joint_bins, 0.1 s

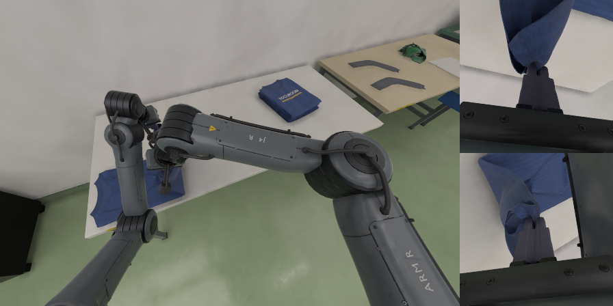R joints 98 -8 -88 81 -60 -1 157, 444 263 1059, 14 52 -84, -42 80 43, 3. L joints 37 8 6 101 -9 -110 27, 624 356 1060, 46 18 -87, -46 88 -7, 3. Torso joints 398. Base. Head 6 57. Camera 229 7 1518, 54 5 -84, 10 -100 0

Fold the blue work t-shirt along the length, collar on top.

127 127 128 127 130 128 128 0 127 127 132 130 128 128 124 3 128 128 128 128 128 128
